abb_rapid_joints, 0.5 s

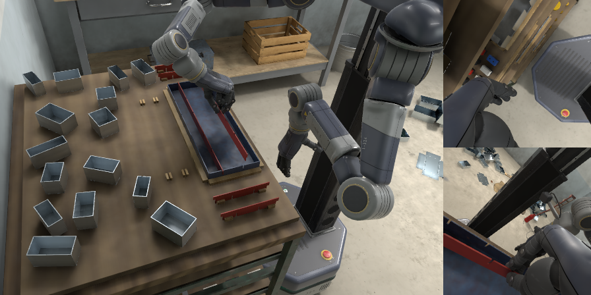R joints 22 79 -90 78 120 -101 -116, 367 -54 961, -8 13 -99, -99 11 10, 0, tips 15 38 124, 24 49 125, 6 52 125, -10 43 56, -22 42 51. L joints 51 37 -130 125 29 -104 75, 140 89 820, -60 23 -76, -75 15 64, 96, tips 15 12 123, 21 -106 124, 4 -106 125, -13 -107 122, -28 -104 102. Torso joints 603. Base. Camera 684 667 1576, -30 -65 -70, -93 36 6
T_ROB_R: MoveAbsJ [22.0,78.9,-90.1,78.2,120.1,-101.0,-115.7], vmax, fine, tool0;
T_ROB_R: g_MoveTo 0.0;
T_ROB_R: Set_thumb [14.8,38.0,124.1];
T_ROB_R: Set_index [23.5,49.3,125.3];
T_ROB_R: Set_middle [5.8,51.6,125.2];
T_ROB_R: Set_ring [-10.2,42.5,55.7];
T_ROB_R: Set_little [-21.8,41.7,51.2];
T_ROB_L: MoveAbsJ [50.6,37.1,-129.7,125.1,29.4,-103.5,75.3], vmax, fine, tool0;
T_ROB_L: g_MoveTo 96.0;
T_ROB_L: Set_thumb [15.1,12.0,123.1];
T_ROB_L: Set_index [21.1,-105.7,124.2];
T_ROB_L: Set_middle [4.0,-106.2,125.3];
T_ROB_L: Set_ring [-12.5,-106.9,121.6];
T_ROB_L: Set_little [-28.1,-104.4,102.2];
Set_torso [603.3];
Set_base [0.0,0.0,0.0];

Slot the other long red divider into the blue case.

T_ROB_R: MoveAbsJ [22.0,78.1,-92.6,77.2,119.0,-100.1,-117.2], vmax, fine, tool0;
T_ROB_R: Set_thumb [17.5,51.9,119.2];
T_ROB_R: Set_index [23.1,47.9,124.1];
T_ROB_R: Set_middle [6.0,47.4,122.8];
T_ROB_R: Set_ring [-10.6,42.1,56.1];
T_ROB_R: Set_little [-21.3,41.6,51.3];
T_ROB_L: MoveAbsJ [50.6,37.2,-129.9,125.0,29.4,-103.3,75.2], vmax, fine, tool0;
Set_torso [604.3];
